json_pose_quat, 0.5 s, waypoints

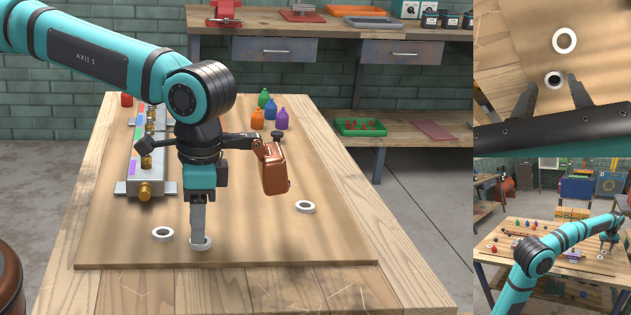R 778 -489 49, 0 0 -100, -7 100 0, 49. Camera 789 -1309 525, 5 92 -40, 100 -4 5
{"arm": {"position": [0.778, -0.489, 0.049], "rotation": [0.000, 0.034, -0.999, -0.002], "gripper": 0.049}}

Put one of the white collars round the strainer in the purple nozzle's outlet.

{"arm": {"position": [0.783, -0.486, 0.026]}}
